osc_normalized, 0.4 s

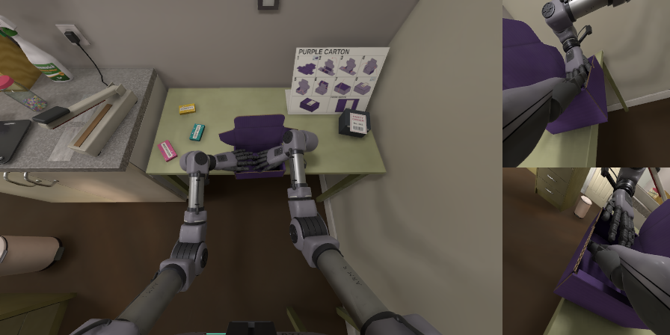R 547 -110 778, -3 -7 -100, 1 100 -7, 29, tips 56 104 74, 30 143 97, 5 153 103, -20 145 97, -44 123 85. L 524 67 793, 2 -31 -95, -36 88 -30, 28, tips 54 -104 74, 30 -141 101, 5 -153 102, -20 -145 97, -44 -122 86. Base. Head 0 66. Camera 221 1 1512, 41 0 -91, 0 -100 0

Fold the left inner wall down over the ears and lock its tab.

[-0.057, -0.009, -0.002, -0.003, 0.005, -0.012, 0.70, 0.000, 0.000, 0.000, 0.000, 0.000, 0.000, 0.000, 0.006, -0.003, 0.000, 0.000, 0.000, 0.000, 0.000, 0.000, -0.048, -0.006, 0.000, 0.001, 0.001, -0.005, 0.42, 0.013, 0.000, -0.001, 0.000, 0.000, 0.000, 0.000, 0.000, 0.000, 0.000, 0.000, 0.000, 0.000, 0.000, 0.000, 0.069, -0.001, 0.007, 0.000, 0.000]
